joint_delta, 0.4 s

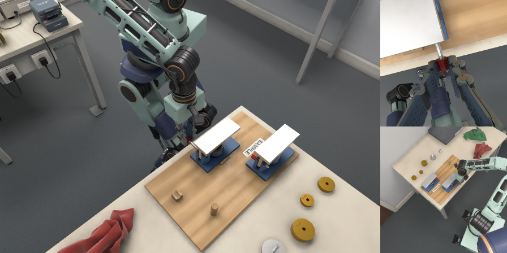R joints -72 -54 -109 126 -68 54 24, 278 -299 76, 3 0 -100, -31 -95 -1, 18. Torso joints 363. Camera 535 -726 777, -30 53 -79, 87 50 0

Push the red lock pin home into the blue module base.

R484494496484502506500482
